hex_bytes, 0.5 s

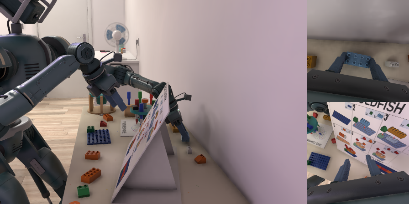R -109 250 961, 46 81 35, 61 0 -79, 44. L 138 439 1216, 49 87 -1, -2 0 -100, 62. Base. Camera 473, 0 24 97, 100 -2 0

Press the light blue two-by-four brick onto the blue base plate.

80080080080080080098E6C76933BC86384C73C85B800800800
